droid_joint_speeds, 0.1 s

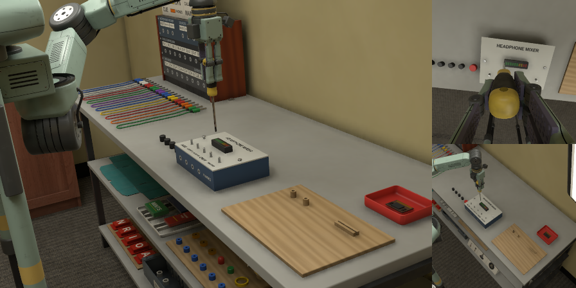R joints -67 117 70 99 59 103 -45, 663 71 256, 0 0 -100, 6 -100 0, 30. Torso joints 610. Base. Camera -8 -1182 576, 44 83 -34, 86 -50 -8

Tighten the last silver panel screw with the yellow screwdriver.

[-0.11, -0.06, 0.04, -0.07, 0.07, 0.05, -1.59, 0.84, 0.012, 0.000, 0.000, 0.00]
